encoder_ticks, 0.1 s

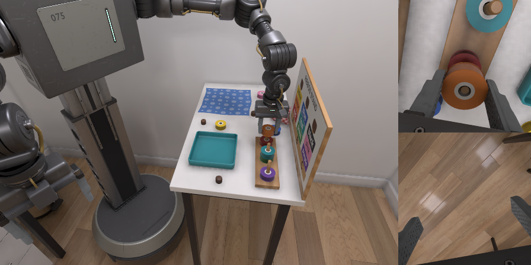R joints 111 44 -114 113 -76 10 157, 484 -315 1048, 0 0 -100, 0 100 0, 110. L joints 85 40 -112 78 -65 1 -104, 565 373 869, 1 0 -100, -80 -60 0, 48. Torso joints 807. Base. Camera 878 -301 1451, -55 54 -63, 73 68 -6
3307,2548,753,3335,1185,2162,3839,110,3014,2499,779,2932,1313,2062,867,48,807,0,0,2048

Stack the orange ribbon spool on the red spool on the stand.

3307,2548,753,3335,1185,2162,3839,110,3007,2496,777,2926,1320,2059,865,44,807,0,0,2048
